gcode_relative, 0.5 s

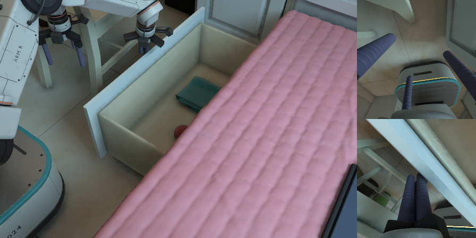R 740 -172 339, 17 25 -95, 3 -97 -25, 8. L 513 -16 384, 0 0 -100, 0 -100 0, 116. Camera -45 -853 1179, 53 35 -77, 57 -82 2

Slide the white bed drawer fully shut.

T1 G91 G1 X0.3 Y-81.0 Z0.1 A-9.9 B0.1 C-0.9 S0.0
T2 G91 G1 X0.0 Y-0.2 Z0.0
